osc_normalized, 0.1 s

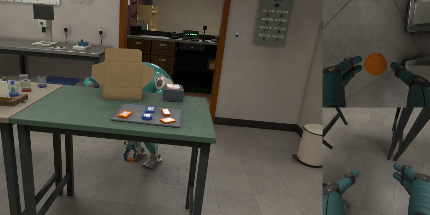R 477 -191 531, 45 46 -76, 71 -71 -1, 78, tips 0 -48 145, 12 47 147, -12 47 147. L 225 8 114, -1 1 -100, -99 17 1, 65, tips 0 42 145, 12 -40 147, -12 -41 147. Base. Camera 1956 1396 1334, -80 -51 -32, -56 83 7

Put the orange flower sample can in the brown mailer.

[0.000, 0.000, 0.000, 0.000, 0.000, 0.000, -0.24, 0.000, 0.000, 0.000, 0.000, 0.000, 0.000, 0.000, 0.000, 0.000, 0.000, 0.000, 0.000, 0.000, 0.000, 0.000, -0.01, 0.000, -0.013, 0.000, 0.000, 0.014, 0.000, 0.000, 0.014, 0.000, 0.000, 0.000, 0.000]
